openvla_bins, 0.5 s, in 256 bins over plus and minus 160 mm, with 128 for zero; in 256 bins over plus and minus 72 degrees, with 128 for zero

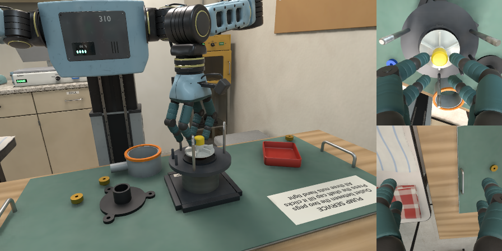R -456 -46 432, 4 94 33, 98 -10 15, 112, tips 19 -66 131, 19 66 131, -19 66 131, -19 -66 131. L 9 20 525, 4 94 33, -68 27 -68, 25, tips 19 21 131, 19 -21 131, -19 -21 131, -19 21 131. Base. Camera 322, -4 -94 -33

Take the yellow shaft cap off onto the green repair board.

128 128 128 128 128 128 255 128 128 128 128 128 128 128 128 128 128 128 128 128 129 129 128 128 128 41 128 128 128 128 128 128 128 133 128 128 123 128 128 128 128
